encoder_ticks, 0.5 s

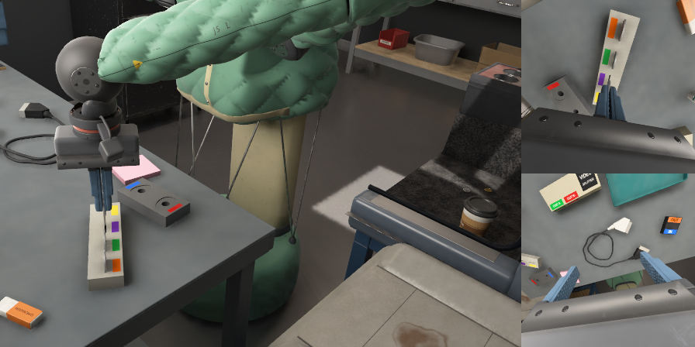R joints 106 23 -86 101 106 -97 80, 695 61 239, 0 0 -100, 0 -100 0, 110. L joints -36 123 26 112 110 -68 -82, 686 449 70, 0 0 -100, 89 -46 0, 2. Torso joints 462. Camera 959 1038 503, -62 -60 -50, -73 68 9
3257,2311,1074,3198,3259,940,2954,110,1641,3442,2346,3326,3295,1276,1120,2,462

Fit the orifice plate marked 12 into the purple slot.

3257,2311,1074,3198,3260,940,2954,110,1638,3441,2345,3327,3291,1279,1120,0,462
